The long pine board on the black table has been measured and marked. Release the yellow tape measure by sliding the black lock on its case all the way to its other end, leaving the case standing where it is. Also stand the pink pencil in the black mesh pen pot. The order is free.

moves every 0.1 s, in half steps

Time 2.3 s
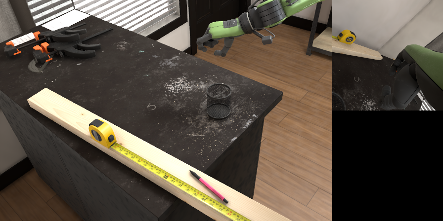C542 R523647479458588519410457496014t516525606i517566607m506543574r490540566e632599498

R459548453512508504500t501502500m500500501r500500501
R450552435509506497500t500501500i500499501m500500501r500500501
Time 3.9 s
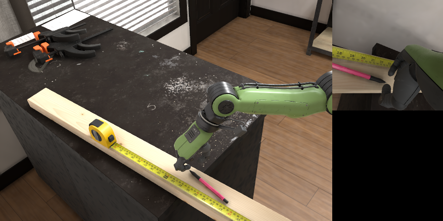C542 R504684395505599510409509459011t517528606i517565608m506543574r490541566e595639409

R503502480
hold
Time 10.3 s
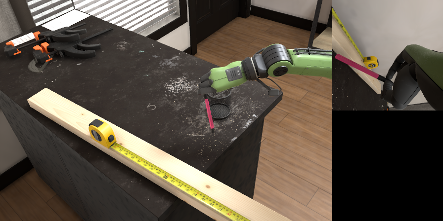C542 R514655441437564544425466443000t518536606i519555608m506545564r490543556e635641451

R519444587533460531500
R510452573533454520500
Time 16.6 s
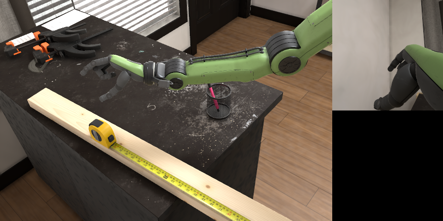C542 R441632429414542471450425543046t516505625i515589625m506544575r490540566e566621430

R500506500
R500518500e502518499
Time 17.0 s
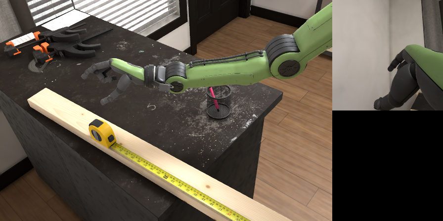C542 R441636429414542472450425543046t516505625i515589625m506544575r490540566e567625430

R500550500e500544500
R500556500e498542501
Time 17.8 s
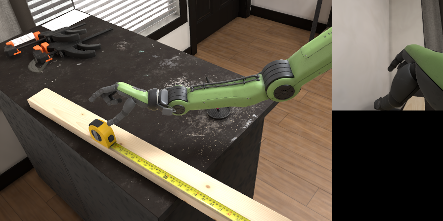C542 R441656429414542472450425543046t516505625i515589625m506544575r490540566e566644430

R500544500e500542500
R500542500e502544499
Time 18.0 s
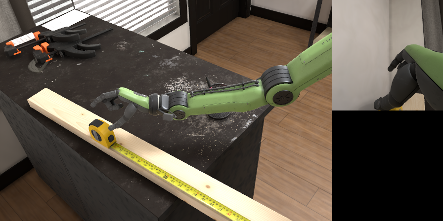C542 R441660429414542472450425543046t516505625i515589625m506544575r490540566e566648430

R500540500e502544499
R502540499e502544499
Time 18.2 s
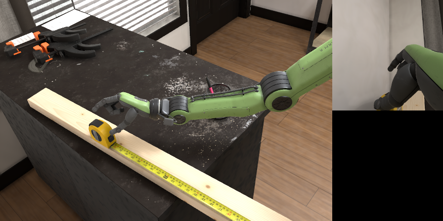C542 R441665429414542472450425543046t516505625i515589625m506544575r490540566e566653430

R502536499e502542499
R500528500e503542501
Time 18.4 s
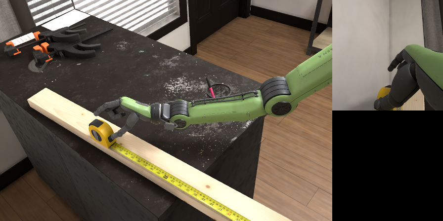C542 R441670429414542472450425543046t516505625i515589625m506544575r490540566e566658430

R500514500e502526499
hold
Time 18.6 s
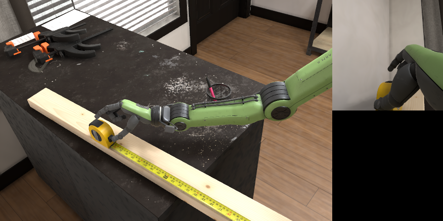C542 R441672429414542472450425543046t516505625i515589625m506544575r490540566e567661431

hold
hold
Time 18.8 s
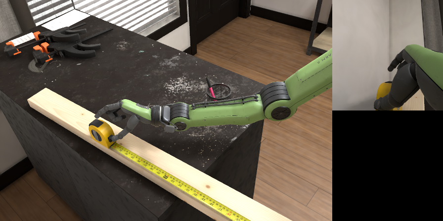C542 R441672429414542472450425543046t516505625i515589625m506544575r490540566e567661431

hold
R497502499i500501500
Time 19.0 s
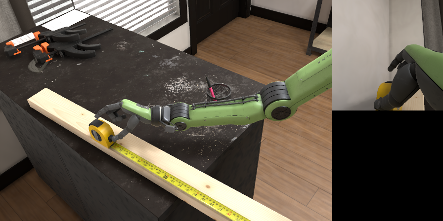C542 R441672429414542472450425543046t516505625i515589625m506544575r490540566e567661431

R496510501501500497500
R496518501500500496500
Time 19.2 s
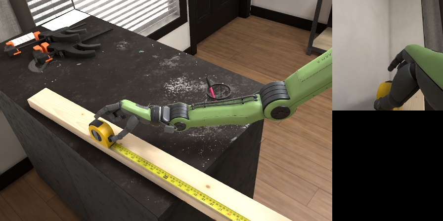C542 R441672429414542472450425543047t516505625i515589625m506544575r490540566e566660430

R495522504502502495500
R493520505
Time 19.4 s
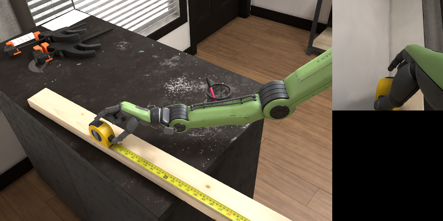C542 R441675429415544472448426543047t515505625i515589625m506544575r490540566e565660430

R495518504501500497500
R495514504501500497500
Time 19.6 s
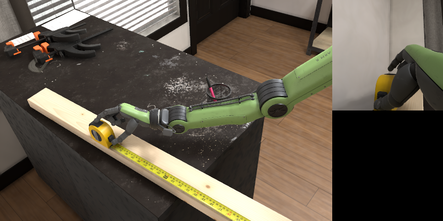C542 R440677430415545473448426543047t516504625i515589625m506544575r490540566e564658430

R497510503t499499500
R497506503502500499500
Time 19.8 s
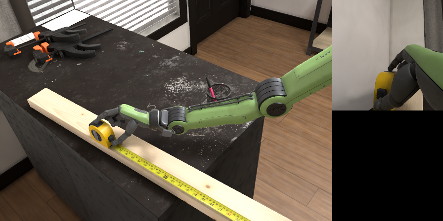C542 R440678430415546473447427543048t516504625i515590625m506544575r490540566e563657430

hold
R498502501499500498500
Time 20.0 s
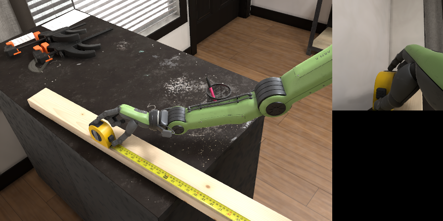C542 R439678430415546474447426542048t515503625i515590625m506544575r490540566e563657430

hold
hold
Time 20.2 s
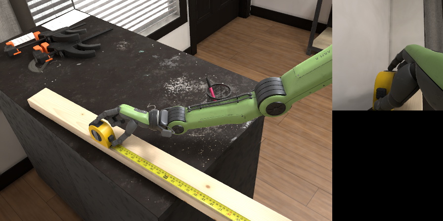C542 R439678430415546474447427543047t515505625i515590625m506544575r490540566e563657430

Rt500504500
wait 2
R500502500t500505500i500492500m500500499
Rt501519499i501478499m500500497r500500498
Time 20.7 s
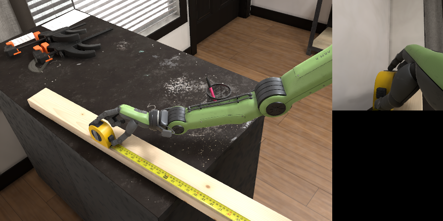C542 R439678430415546474447427542046t515506625i516589625m506544574r490540566e563657430

Rt502532496i502465496r500500497
R500502500499500498500t502535494i503463494m500500497
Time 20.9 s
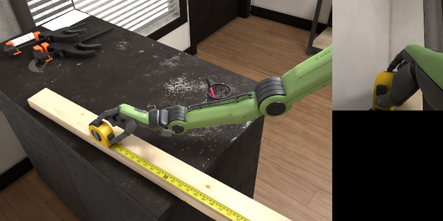C542 R439678431415546474447427543037t516512625i516585626m506544572r490540564e563657431

R500504500498500494500t501534492i503461491m500500497r500500497
R500504500495500493500t501534492m500500497r500500497
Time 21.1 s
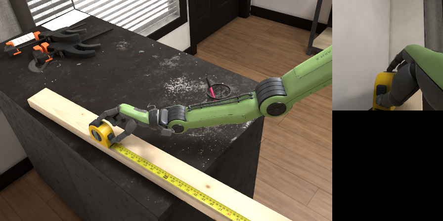C542 R439678430416547473446428543036t516513625i516584626m506544570r490540562e563657431

R500502500495500493500i503461490m500500497
R500502500495500493500m500500497r500500497
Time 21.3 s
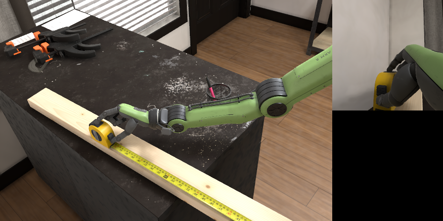C542 R440678431416547473445429544036t515513625i517584626m506544568r490540560e563658431

R501500497495500491500t503534492m500500497
R501498497495500491500m500500497r500501497
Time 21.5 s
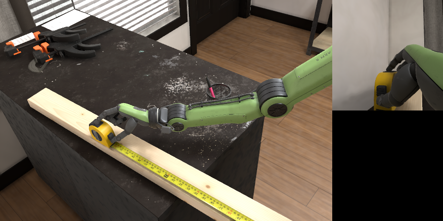C542 R440677431417549472444431545036t514512625i518584626m506544566r490540559e564658431

R500498496495500491500
R500498496495500491500t506534492m500500497
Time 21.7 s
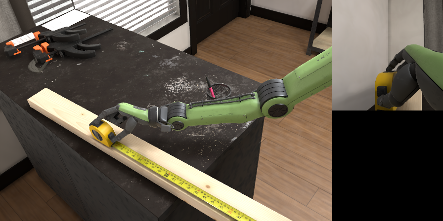C542 R440677430418550471443433547036t512512625i518584626m506544565r490541557e564659431

Rm500501498r500501499
R501500497499500496500
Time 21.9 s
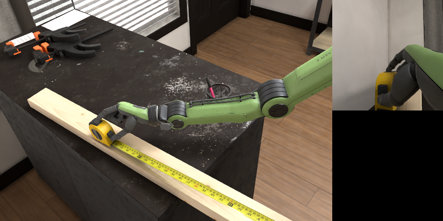C542 R440676431419550471442433547033t513515624i518583626m506544564r490541557e565659431

R500506496
Rt507532492m500501499r500501499
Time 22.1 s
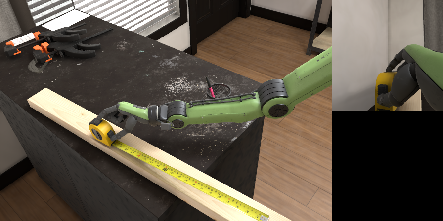C542 R440676431419550471442433547034t513515624i518583626m506545563r490542556e565659431

hold
hold
